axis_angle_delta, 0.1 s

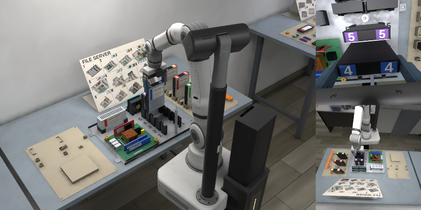R 481 -120 201, 0 0 -100, -13 -99 0, 101. Base. Camera -610 945 1208, 57 -57 -59, -71 -70 -1

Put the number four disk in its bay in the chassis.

position: 0.0 0.0 0.0; rotation: -0.42 -0.91 0.03 0.2; gripper: 9.1
base: 0.0 0.0 0.0
